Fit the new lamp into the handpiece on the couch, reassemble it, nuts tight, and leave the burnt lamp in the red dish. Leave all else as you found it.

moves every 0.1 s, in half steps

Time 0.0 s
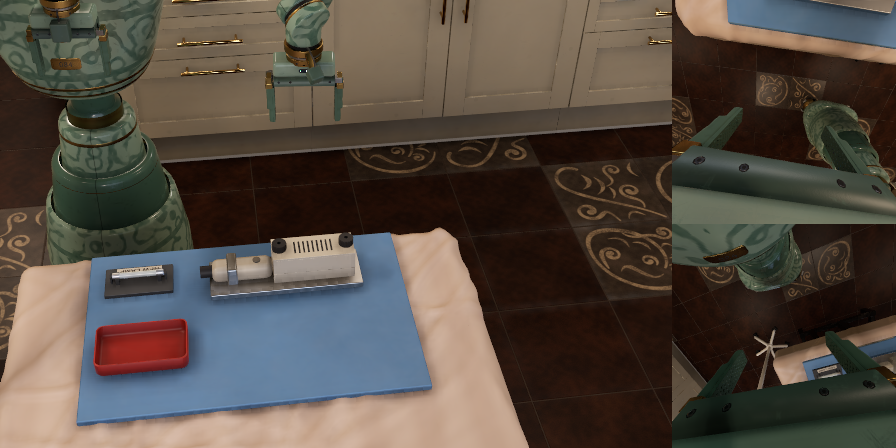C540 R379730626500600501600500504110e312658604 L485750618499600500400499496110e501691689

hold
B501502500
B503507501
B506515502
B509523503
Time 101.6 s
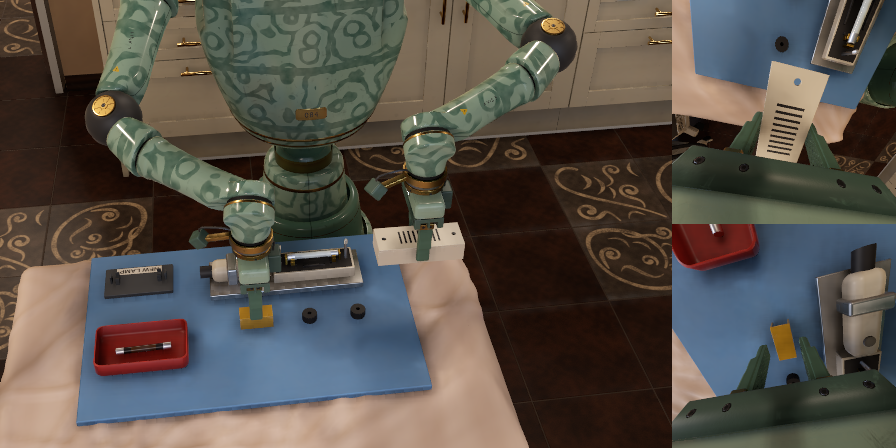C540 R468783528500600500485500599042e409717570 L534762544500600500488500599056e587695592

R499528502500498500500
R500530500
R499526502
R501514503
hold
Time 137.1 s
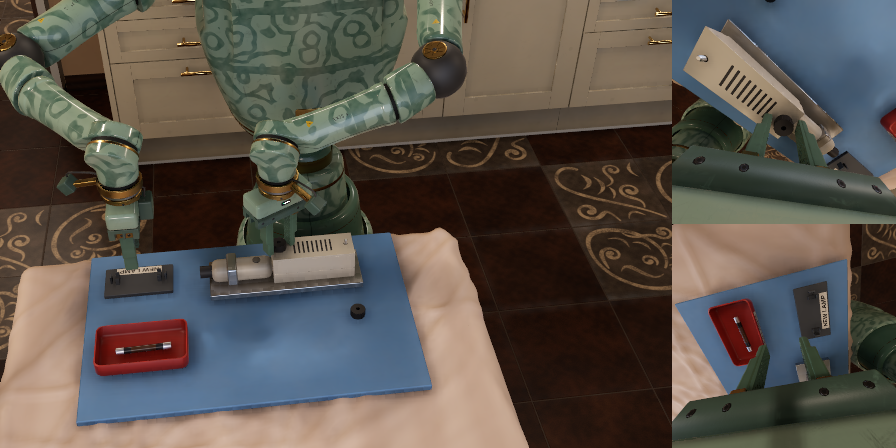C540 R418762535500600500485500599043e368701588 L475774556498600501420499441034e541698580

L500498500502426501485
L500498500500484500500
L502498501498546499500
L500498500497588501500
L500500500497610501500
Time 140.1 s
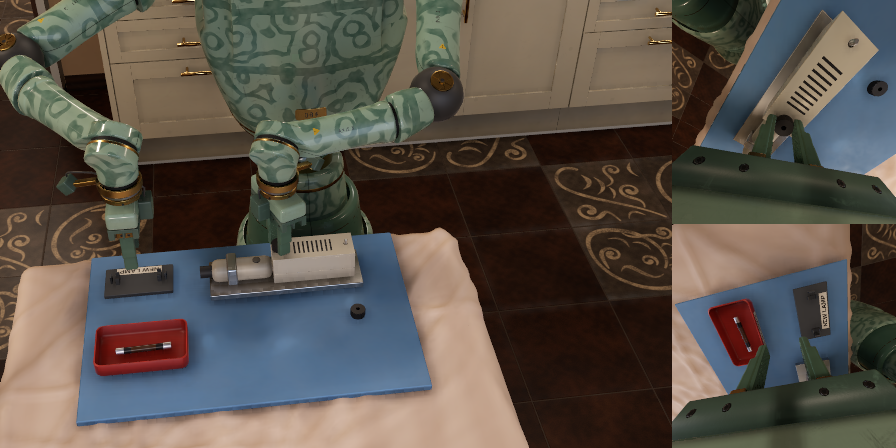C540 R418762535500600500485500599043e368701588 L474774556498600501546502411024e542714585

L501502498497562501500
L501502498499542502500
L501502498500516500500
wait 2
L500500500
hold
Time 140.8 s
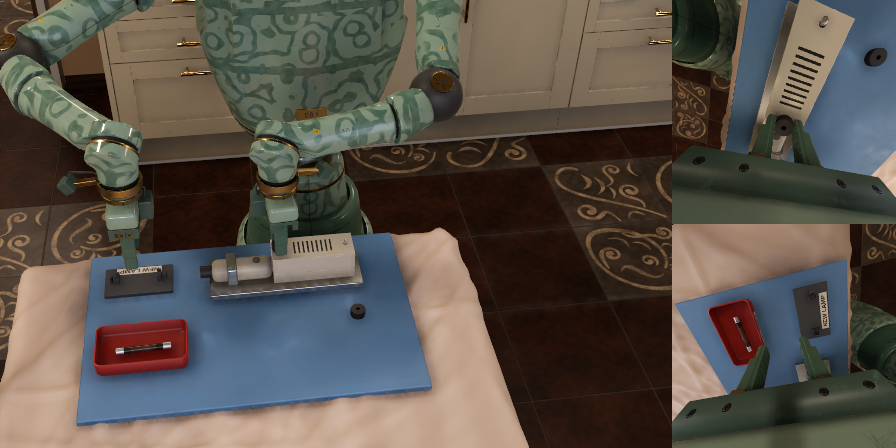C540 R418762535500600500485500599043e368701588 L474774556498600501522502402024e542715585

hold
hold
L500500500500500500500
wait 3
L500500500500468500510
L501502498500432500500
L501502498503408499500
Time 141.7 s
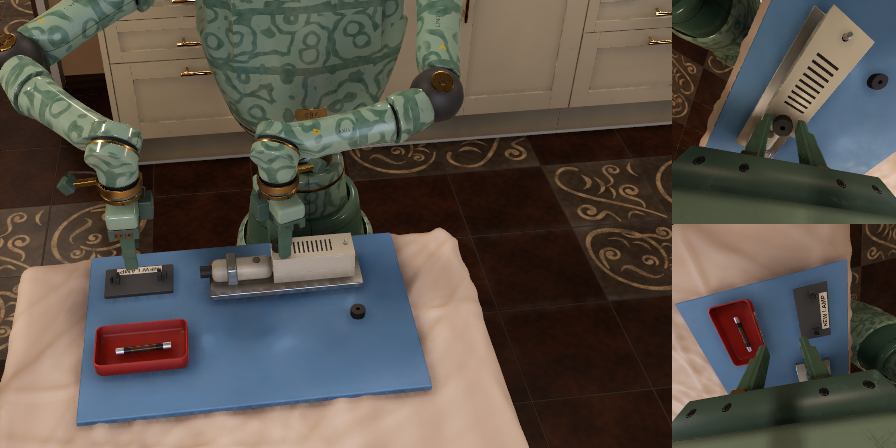C540 R418762535500600500485500599043e368701588 L474774556498600501545501411034e542714585

L501500503503392499500
L499498502501386498500
L500498500501382498500
L499498502503382499500
L499500502503382499500
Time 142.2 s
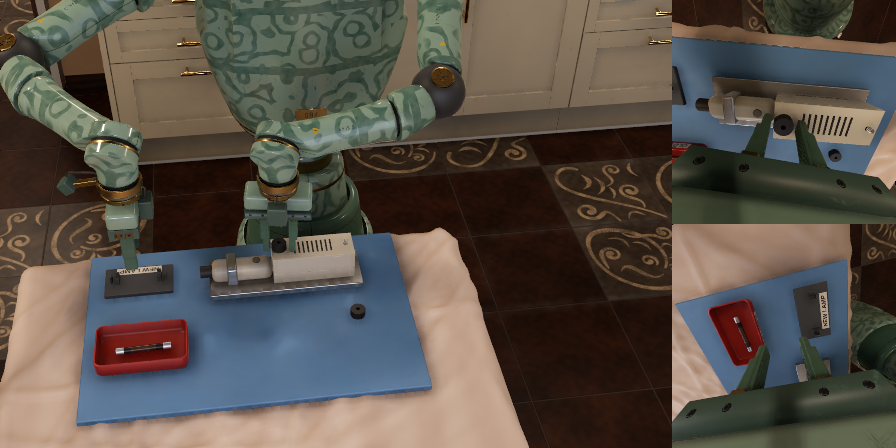C540 R418762535500600500485500599043e368701588 L474775556498600501600502497034e543712584

L500498500503382499500
L500498500503384499500
L501500503503382499500
L499498502503382499500
L500498500503382499500
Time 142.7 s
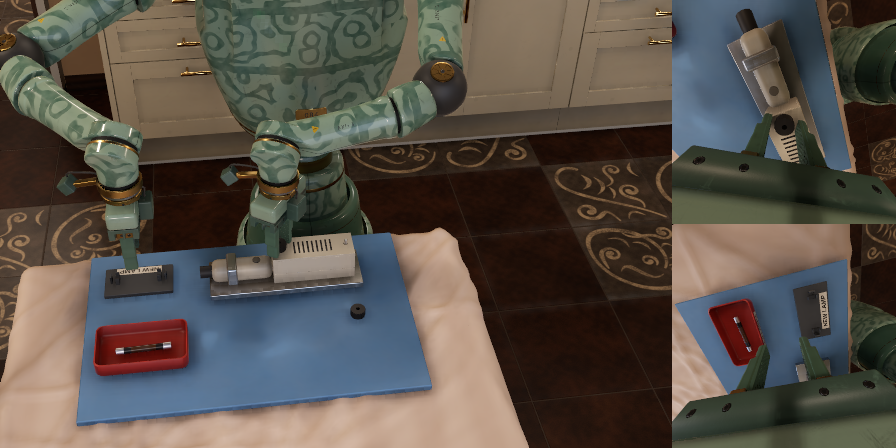C540 R418762535500600500485500599043e368701588 L474774556498600500536500593034e543709583

L500498500503384497500
L499498502503384499500
L499500502503382499500
L502500501503382499500
L500498500503382499500
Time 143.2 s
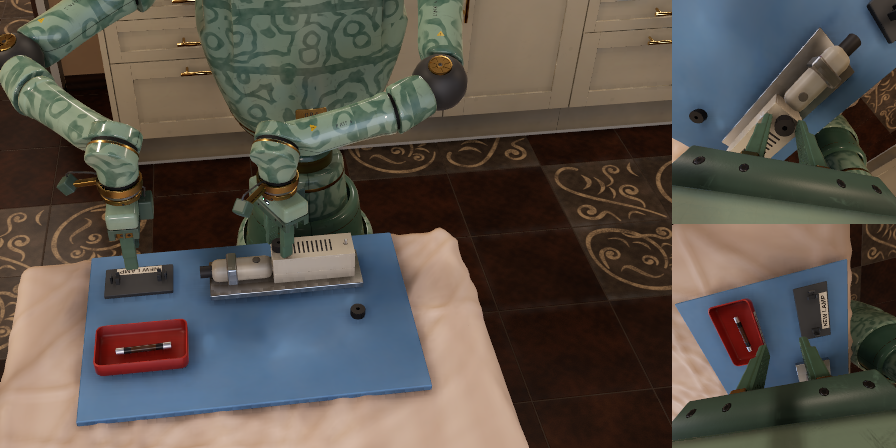C540 R418762535500600500485500599043e368701588 L474775556498600501440498580034e543706582

L500498500503382499500
L499498502503382499500
L499498502503384499500
L500498500503384499500
L500500500503382499500
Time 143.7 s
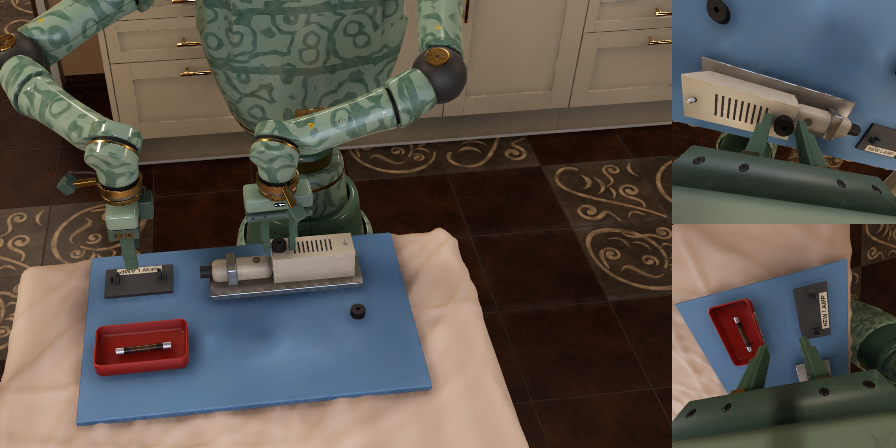C540 R418762535500600500485500599043e368701588 L474774556498600501405498470034e542702580

L500498500503384499500
L499498502503400499500
L501500503503426499485
L500500500500486500500
L500498500497546501500
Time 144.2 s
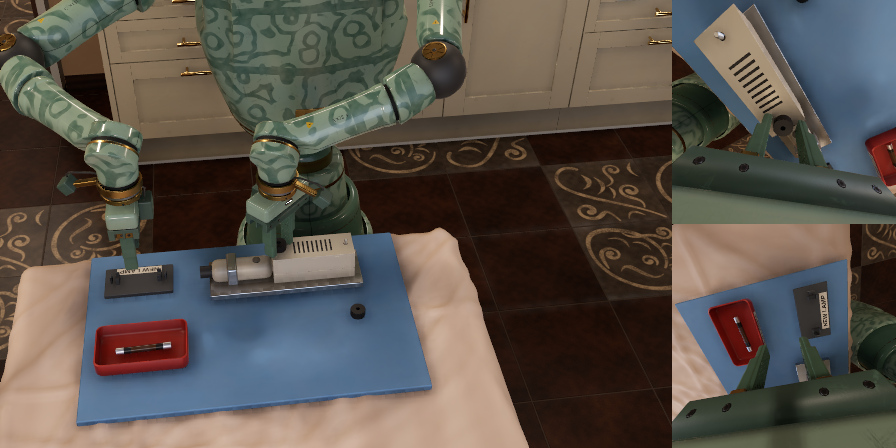C540 R418762535500600500485500599043e368701588 L475775556498600501438500421034e541699580

L499498502497588501500
L501500503497608501500
L500500500497616501500
L500500500497616503500
L500500500497620503500
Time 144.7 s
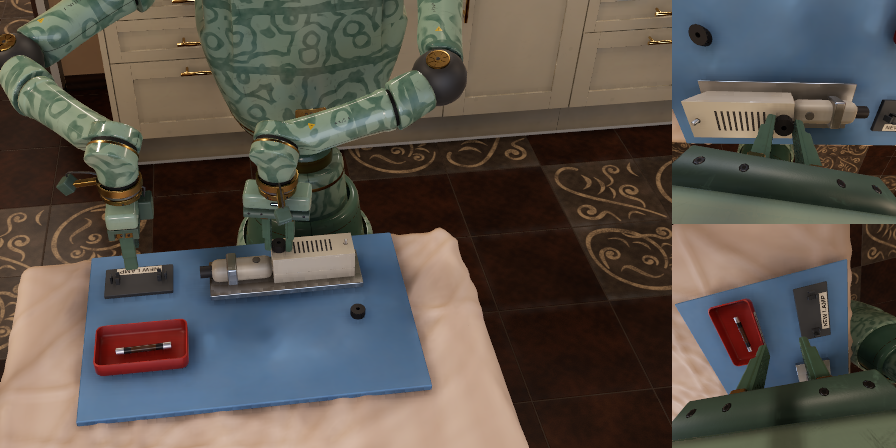C540 R418762535500600500485500599043e368701588 L474774556498600501402498519025e542703581

L502500501497618501500
L502502501499616502500
L502502501499618504500
L502502501497618503500
L502502501497618503500
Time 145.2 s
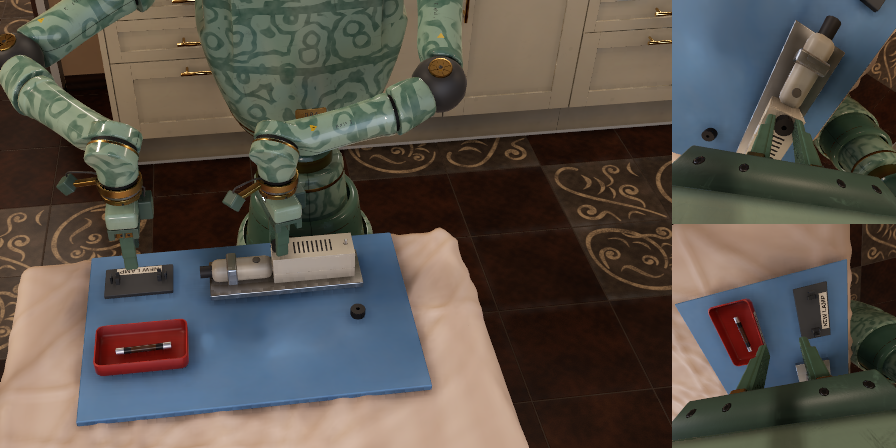C540 R418762535500600500485500599043e368701588 L474774556498600501464499593025e543707582

L503502499497618501500
L503502499497616501500
L503502499497616501500
L503502499497618501500
L503502499495618502500
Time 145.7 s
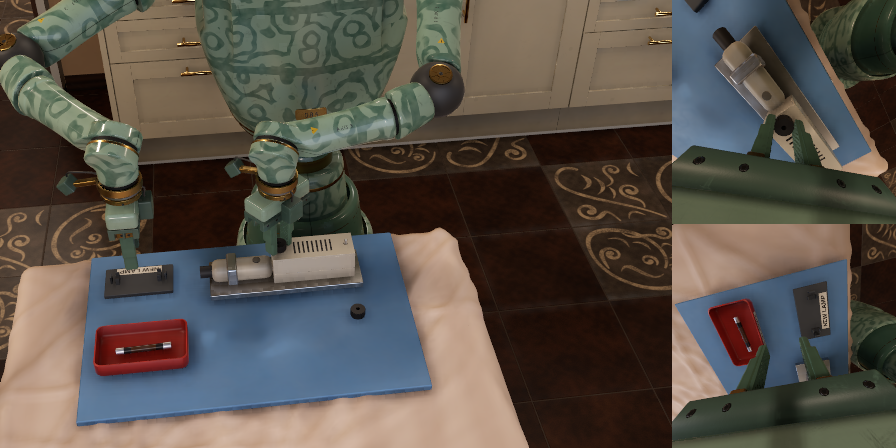C540 R418762535500600500485500599043e368701588 L474774556498600502576500565025e542711584

L503502499495618502500
L503502499497618503500
L503502499497618503500
L503502499497616503500
L503502499497616503500
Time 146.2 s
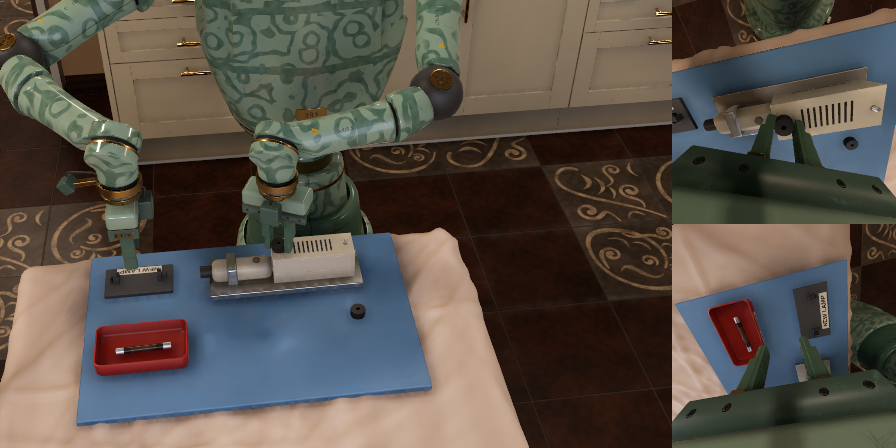C540 R418762535500600500485500599043e368701588 L474774556498600501592502460025e542713585

L503502499497616503500
L503502499497614503500
L503502499497600501500
L503502499499580502500
L503502499499546502500
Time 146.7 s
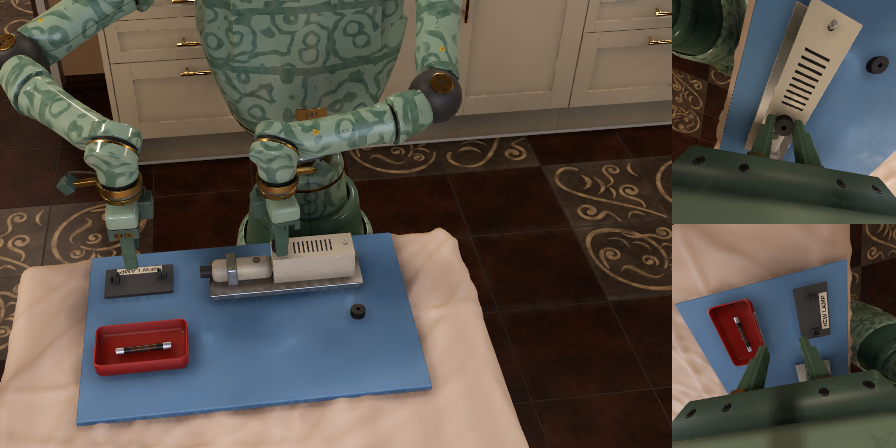C540 R418762535500600500485500599043e368701588 L474774556498600501525501403025e542715586

hold
L503502499500502500500
hold
L500500500
hold
hold
hold
L500500500500500500500
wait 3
L500500500500494500510
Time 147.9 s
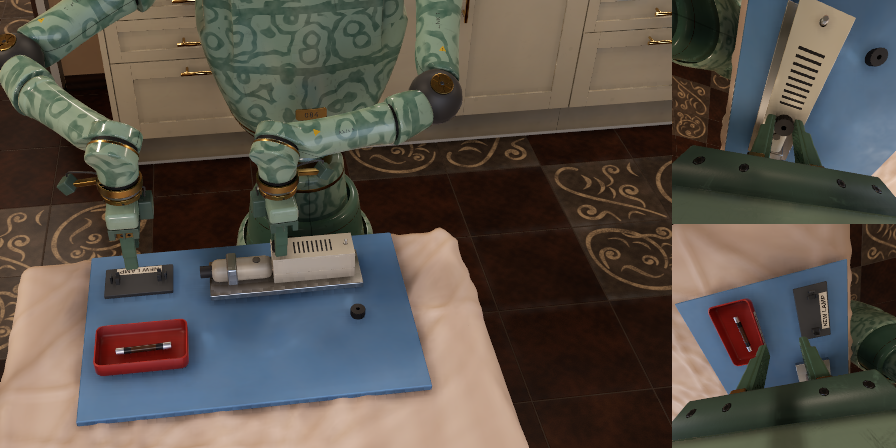C540 R418762535500600500485500599043e368701588 L474774556498600501522501402025e542716586

L500500500500468500508
L502502501501438498500
L502500501501410498500
L500498500503392499500
L500500500503384499500
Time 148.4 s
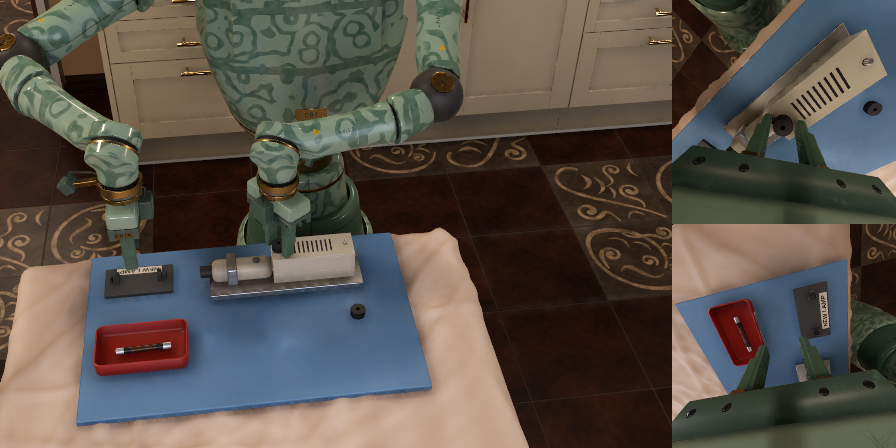C540 R418762535500600500485500599043e368701588 L474775556498600501577502436033e542714585

L499500502503382499500
L499498502503384499500
L502498501503382499500
L502500501503382497500
L499500502503382497500
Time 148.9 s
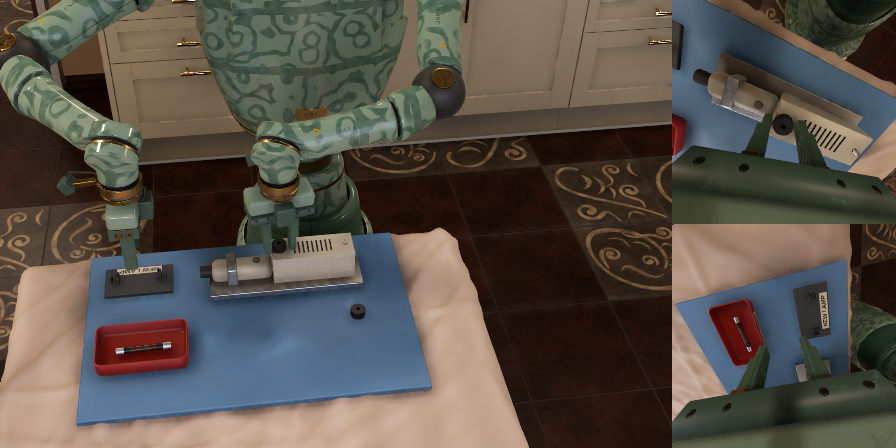C540 R418762535500600500485500599043e368701588 L475775556498600501591501541033e543712584

L497498501501384498500
L500498500501382498500
L502498501503382499500
L500498500503382499500
L500498500503382499500
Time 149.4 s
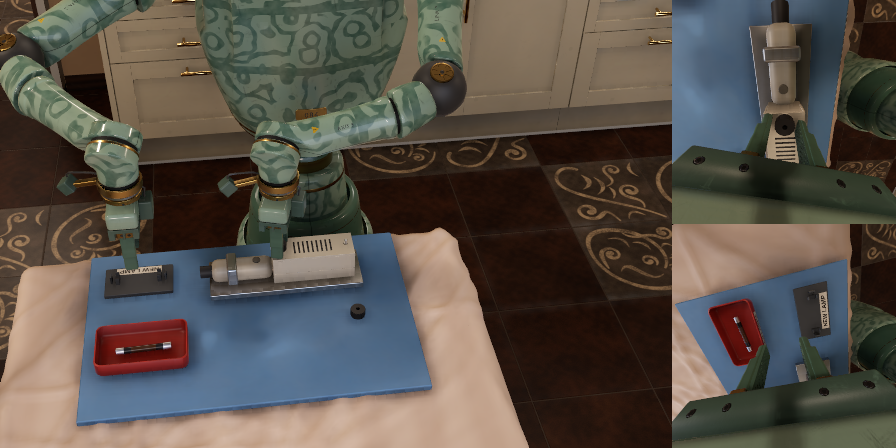C540 R418762535500600500485500599043e368701588 L475775556498600501514500599033e543709583

L499500502503382499500
L499500502503382499500
L499498502503382499500
L500498500503382499500
L502500501503382499500
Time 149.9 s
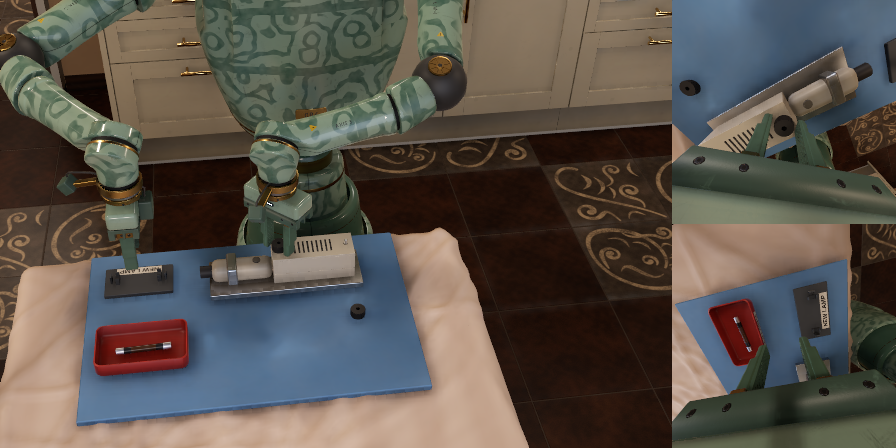C540 R418762535500600500485500599043e368701588 L474775556498600500418498557033e542706582

L500498500503382499500
L499498502503382499500
L499498502503382499500
L500498500503386499500
L500500500503398499500
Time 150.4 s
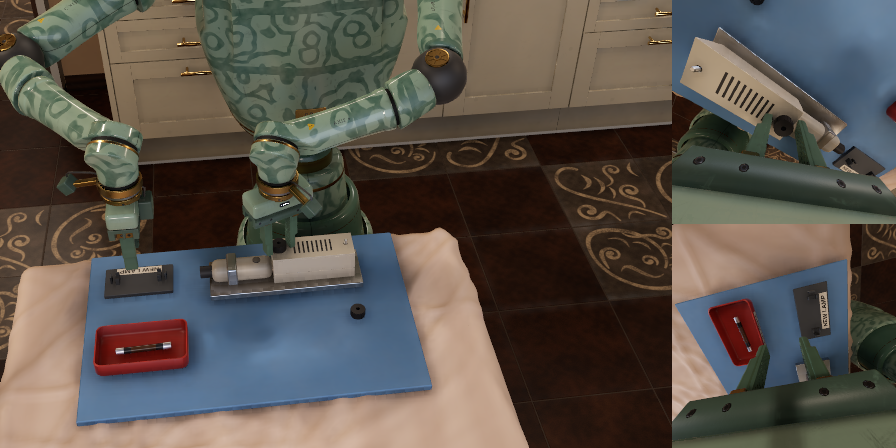C540 R418762535500600500485500599043e368701588 L474775556498600501413499450033e542702580

L499500502502426501481
L499498502500486500500
L500498500497544501500
L500498500497582501500
L500498500497596501500
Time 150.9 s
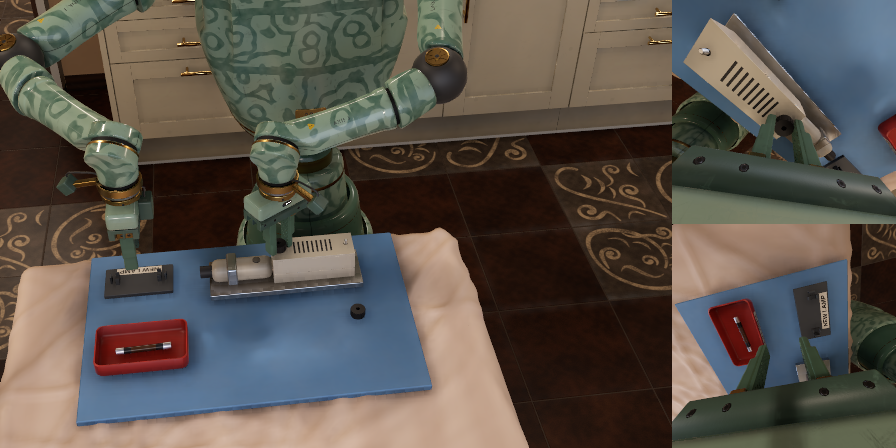C540 R418762535500600500485500599043e368701588 L474775556498600501418499443024e542702581

L500498500497600501500
L500498500497600503500
L500498500497602503500
L500500500497600503500
L500500500497600503500
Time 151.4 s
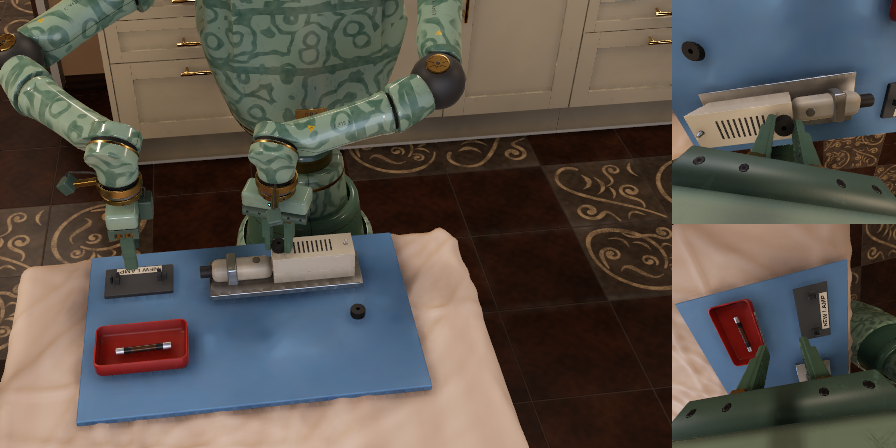C540 R418762535500600500485500599043e368701588 L474775556499600501403499524024e542706582

L502500501499600504500
L502500501499598504500
L503500499499596504500
L503500499499582502500
L503500499499564502500
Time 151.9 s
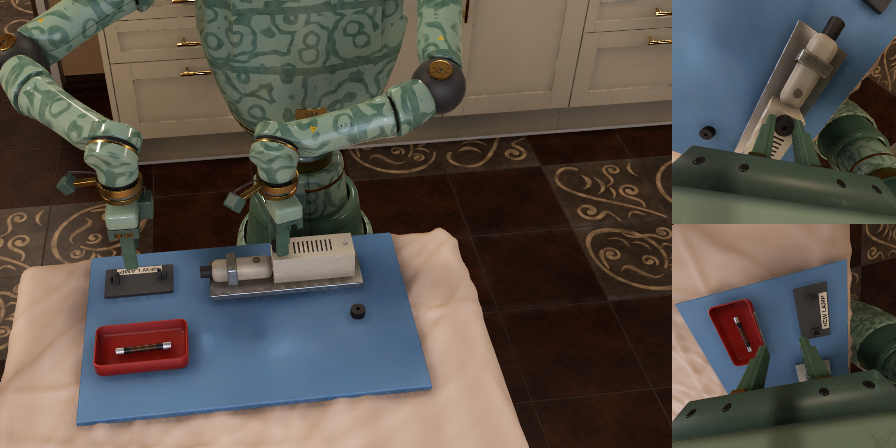C540 R418762535500600500485500599043e368701588 L474775556498600501467499594024e542709583

L503500499499558502500
L503500499499556502500
L503500499500556500500
L503500499500554500500
L503500499497554501500
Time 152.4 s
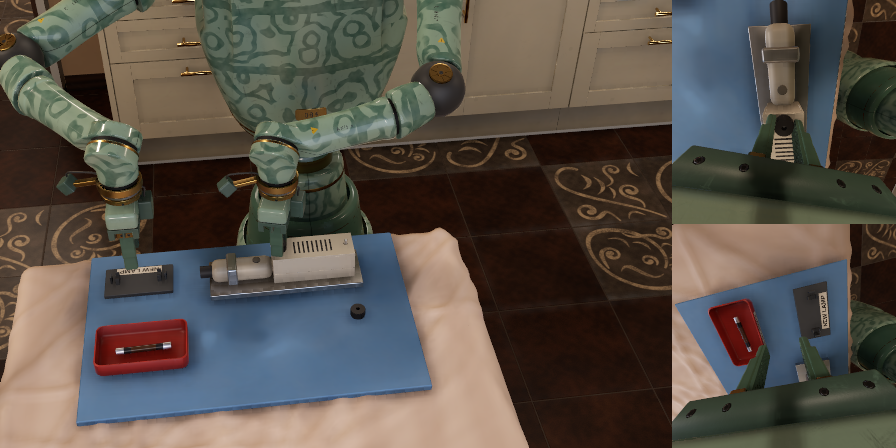C540 R418762535500600500485500599043e368701588 L474775556498600501515499599023e542710583

L503500499497556501500
L503500499497556501500
L503500499497554501500
L503500499497554501500
L503500499497556501500
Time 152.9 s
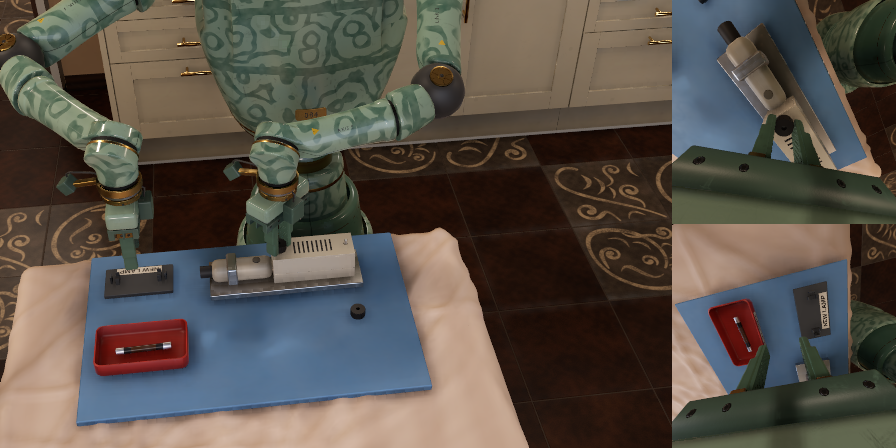C540 R418762535500600500485500599043e368701588 L474775556498600501562500578023e542712584

L503500499497556501500
L503500499497554501500
L503500499497554501500
L503500499497556501500
L503500499497556503500
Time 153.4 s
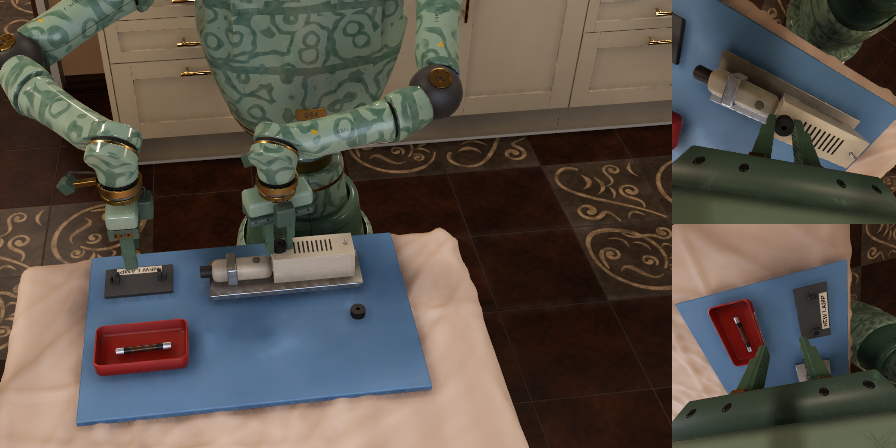C540 R418762535500600500485500599043e368701588 L474775556499600502595501531023e542713585

L503500499497556503500
L503500499497554503500
L503500499497554503500
L502500501500486500500
hold
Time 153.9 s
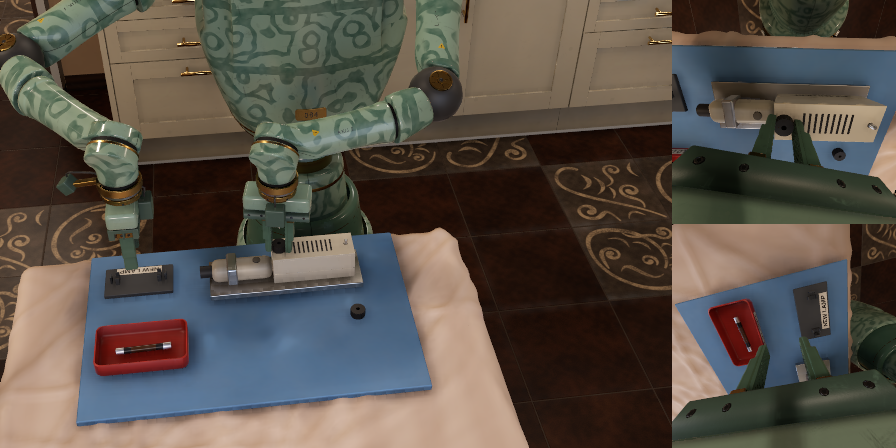C540 R418762535500600500485500599043e368701588 L474775556498600502600502499023e542714585

hold
hold
hold
L502500501500516500500
L502500501500530500500
L502500501500524500500
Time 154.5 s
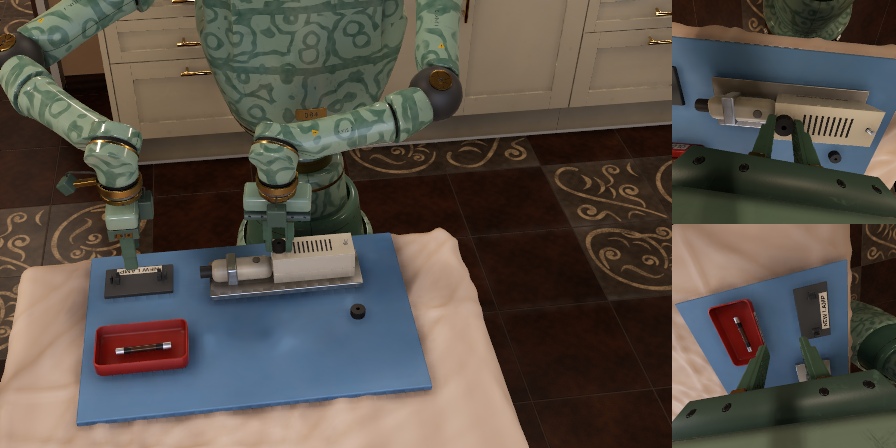C540 R418762535500600500485500599043e368701588 L474775556498600502600502498023e542714585

hold
hold
L502500501500504500515
hold
L499498502
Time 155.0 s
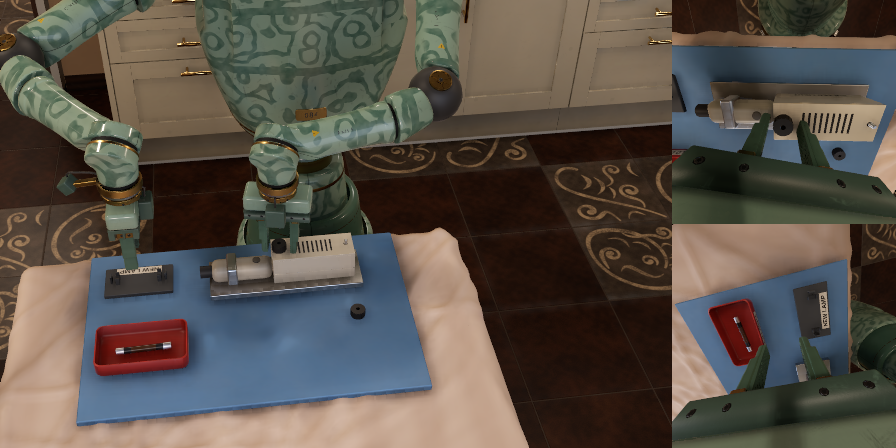C540 R418762535500600500485500599043e368701588 L475775556499600502600502491038e542714585

hold
hold
L499490502
L500480500
L505472498
L510470495500498500500
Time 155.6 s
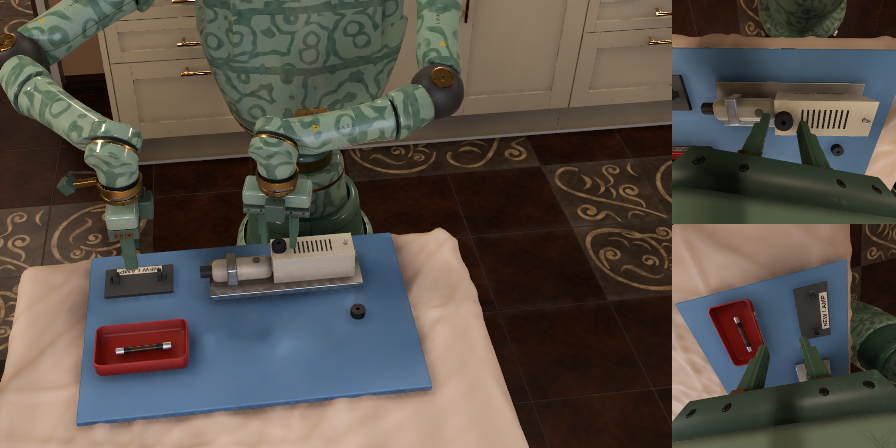C540 R418762535500600500485500599043e368701588 L475771556499600502600502490038e542712584

L521476489500490500500
L533484480500478500500
L547494470500452500500
L556498463500428500506
L564500460501414498500
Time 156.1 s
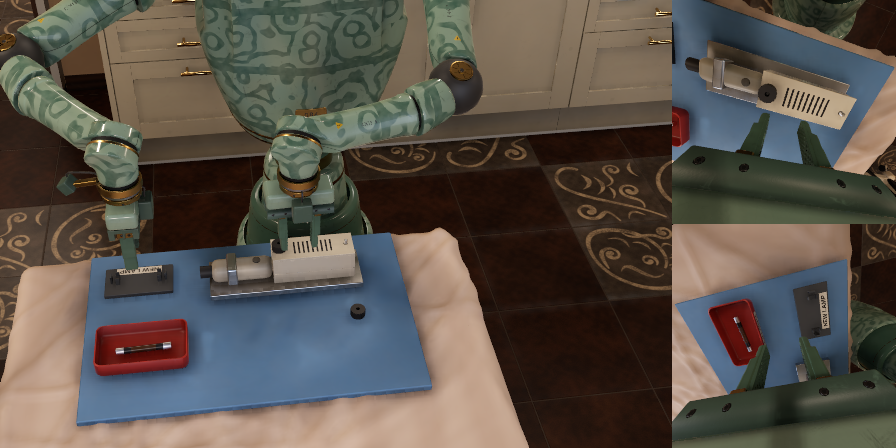C540 R418762535500600500485500599043e368701588 L485768549498600501597502526044e551708583

L566502460499408497500
L563504462499402497500
L557508466501400498500
L549516471501396498500
L544526474501392498500
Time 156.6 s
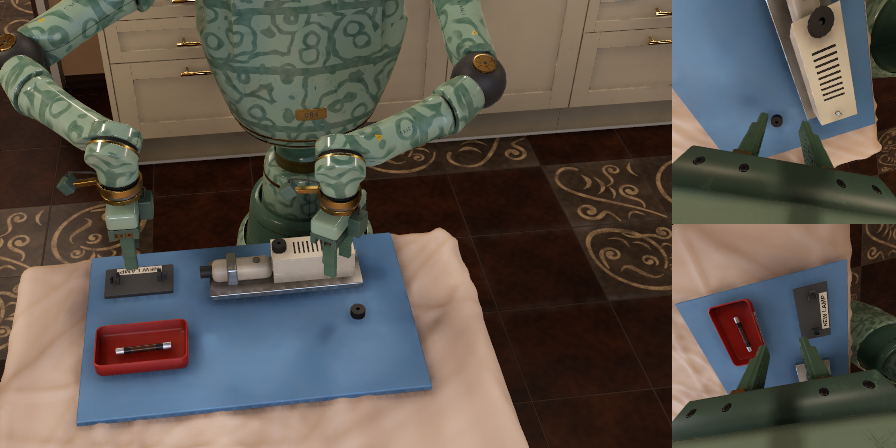C540 R418762535500600500485500599043e368701588 L501770539499600500537500593044e559706583

L533534480501394498500
L525540486501394498500
L518540492501396498500
L513536494501400498500
L510530495501406498500
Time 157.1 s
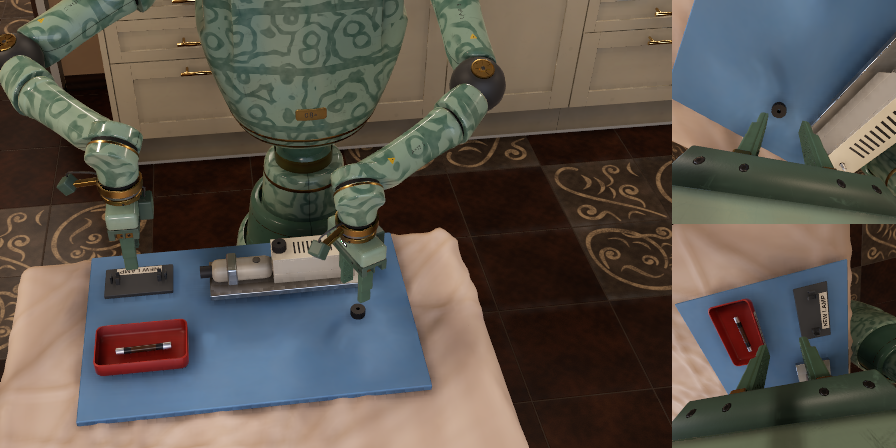C540 R418762535500600500485500599043e368701588 L508780535500600500442500581044e559709584

L508526496499408497500
L505518498498412499500
L504512500500420500500
L503506499500452500500
L500502500500484500500
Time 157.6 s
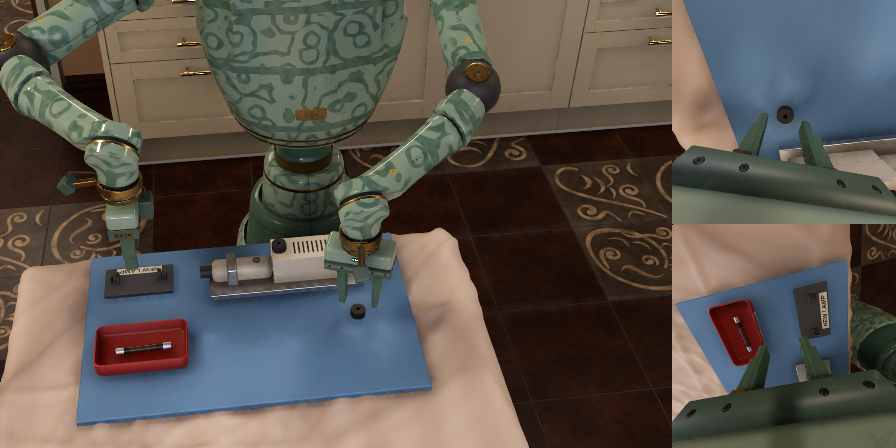C540 R418762535500600500485500599043e368701588 L509785534500600501403500524044e557710585

hold
hold
L500514500500500500492
L500528500
L498530499
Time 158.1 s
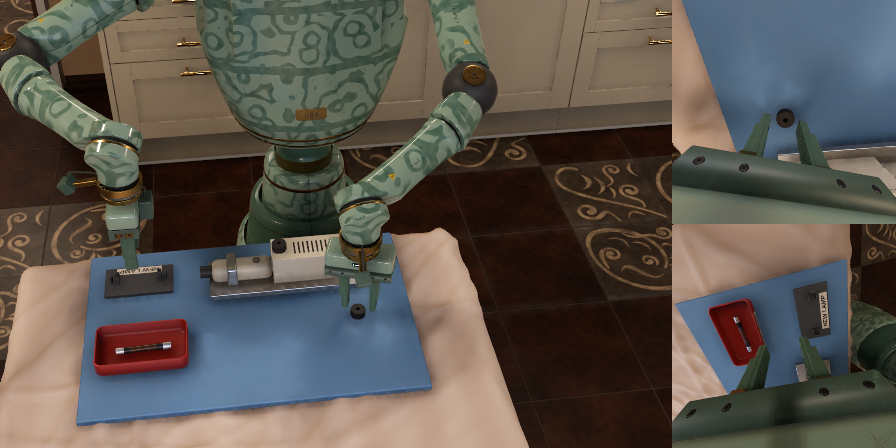C540 R418762535500600500485500599043e368701588 L509788534501600501402500521036e556712585

L498524499497502501500
L500512500
L502504501500500500500
hold
hold
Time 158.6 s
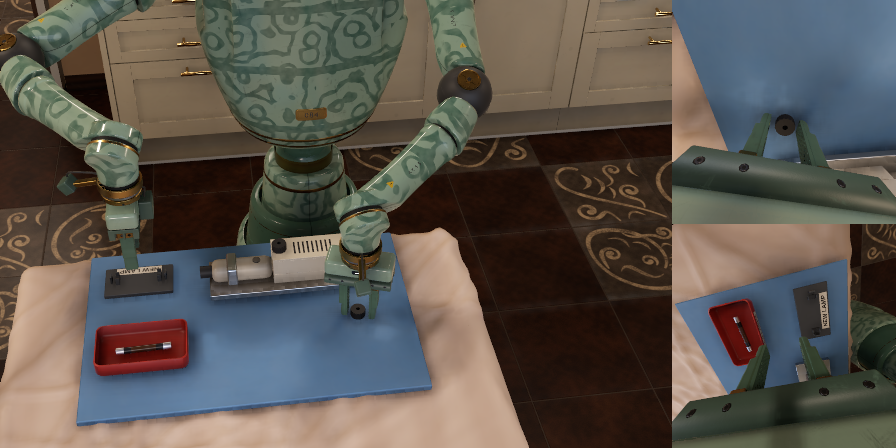C540 R418762535500600500485500599043e368701588 L509792533500600500402500521036e554714586

L499498502500500500483
hold
hold
hold
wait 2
L500478500500488500500
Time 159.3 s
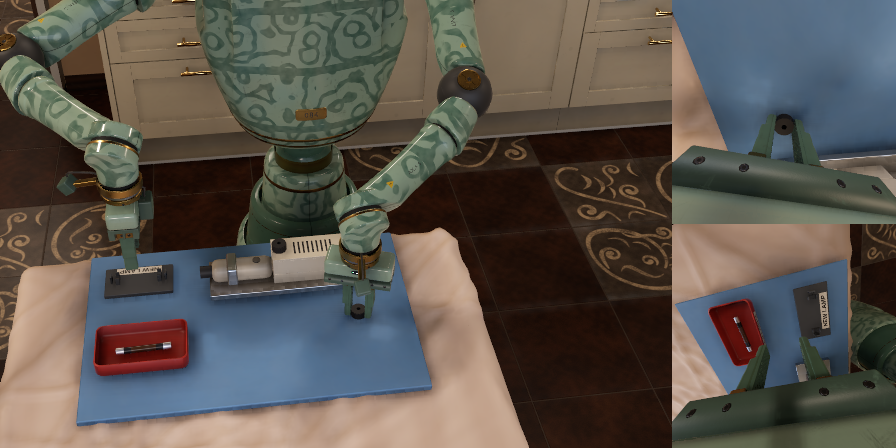C540 R418762535500600500485500599043e368701588 L509792533500600500402500521024e554714586

L500454500500472500500
L500426500500462500500e528456487
L498408506500456500500e533444485
L496412522500450500500e538446489
L494426545502446501500
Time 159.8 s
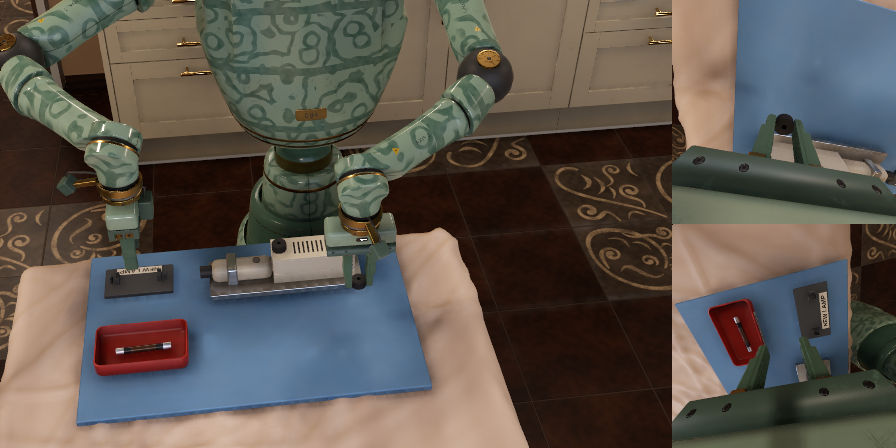C540 R418762535500600500485500599043e368701588 L509773535500600499401500485024e563702583

L491454569502446501500
L490480586503448499500
L490496586503448499500
L490506573502450501500
L494514545502460501500
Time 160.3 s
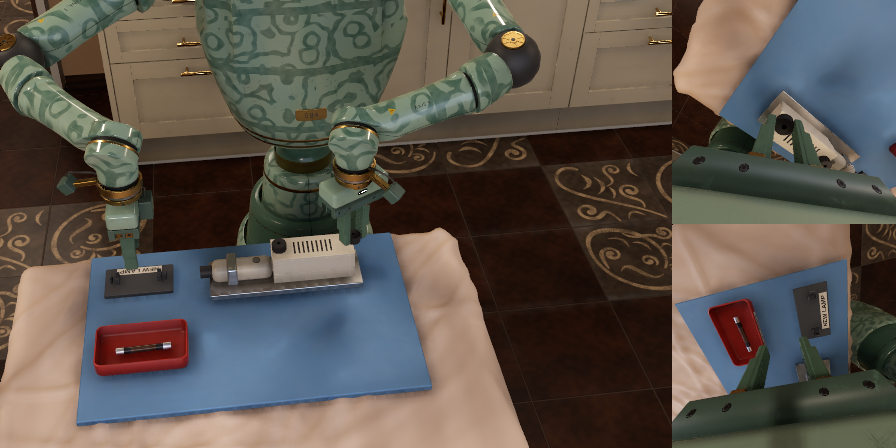C540 R418762535500600500485500599043e368701588 L507767554500600499418500443024e572696584

L497520520503470499500
L499516508500482500500
hold
hold
L499498502
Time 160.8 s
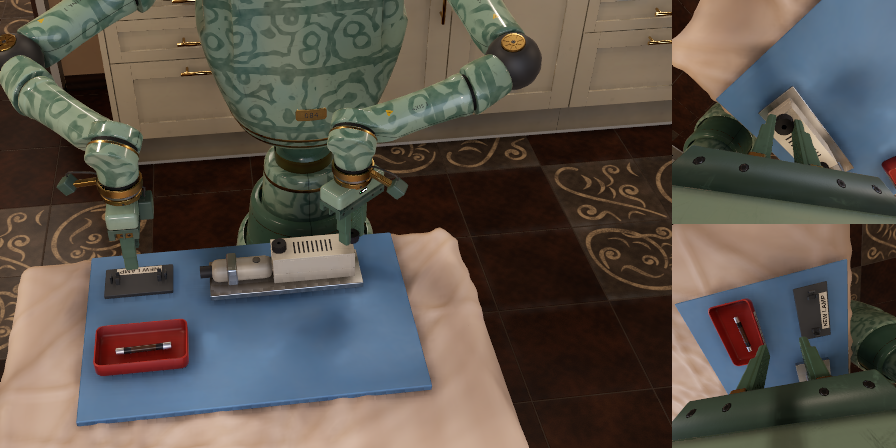C540 R418762535500600500485500599043e368701588 L506770558500600500430500429024e572697584

L497500501500496500500
L493500506500480500500
L489502513500466500500
L489504513500474500500
L490506509
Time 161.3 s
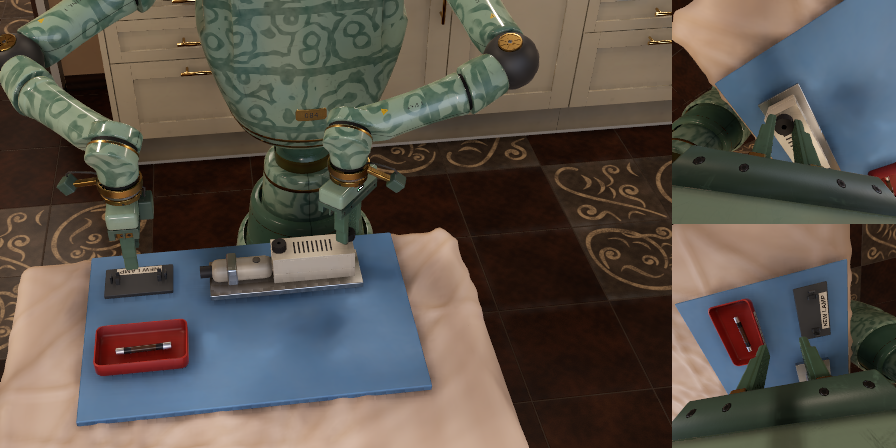C540 R418762535500600500485500599043e368701588 L504771560500600500444500417024e571697584

L496508505
L499508502
L500508500
L499508502
hold
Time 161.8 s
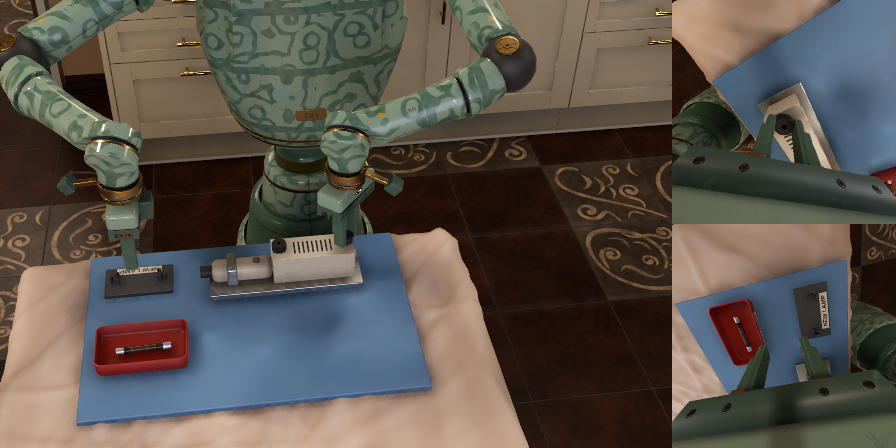C540 R418762535500600500485500599043e368701588 L504773560500600500444500417024e570698584

hold
hold
L500498500500530500500
L502498501500564500500
L502500501500590500500
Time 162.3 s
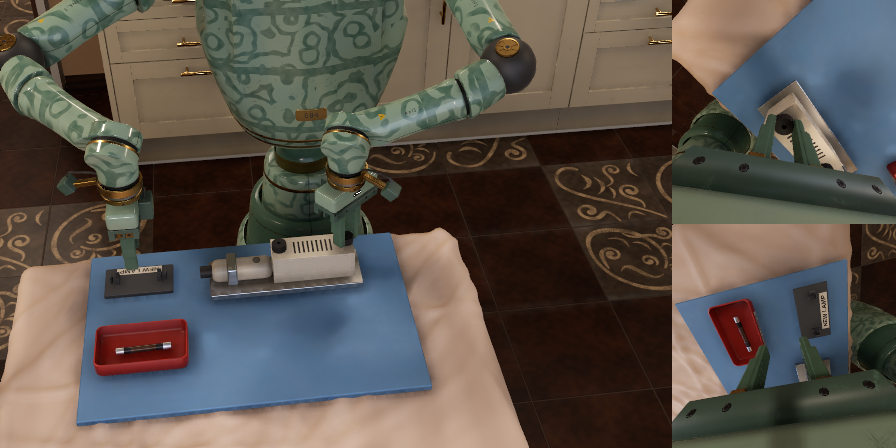C540 R418762535500600500485500599043e368701588 L504774560500600500427500432024e570699584

L502500501500610500500
L500500500500616500500
L500500500500616500500
L500500500500618500500
L500500500500618500500
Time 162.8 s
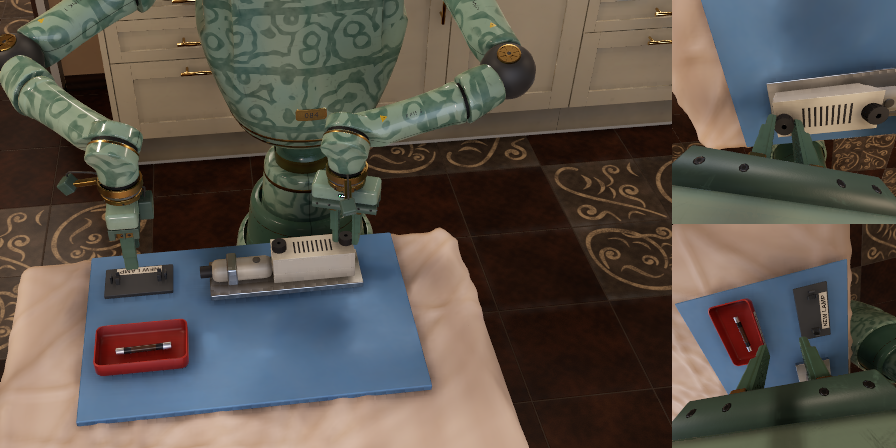C540 R418762535500600500485500599043e368701588 L504774560500600500406500533024e571703585

L500500500500618500500
L500500500500616500500
L500500500500618500500e501520509
L500500500499618502500
L499500502501618503500
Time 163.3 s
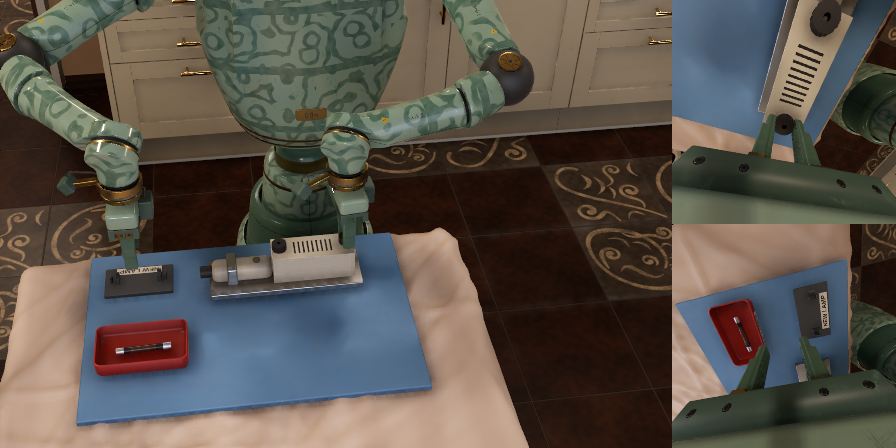C540 R418762535500600500485500599043e368701588 L504774560500600500478500597024e571707587

L499500502500618500500
L499500502500618500500
L499500502502618501500
L499500502502618501500
L499500502502618501500
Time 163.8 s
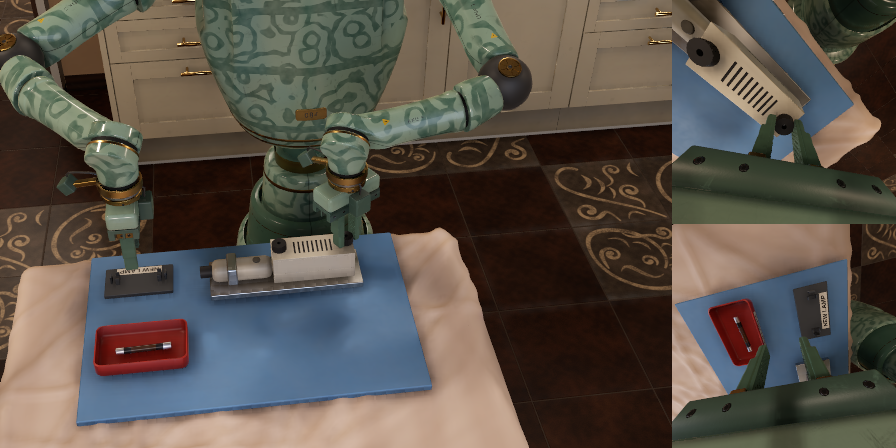C540 R418762535500600500485500599043e368701588 L504774560500600500584500554024e571710588

L501500503500618500500
L501500503500618500500
L501500503502618501500
L501500503502612501500
L501500503500584500500
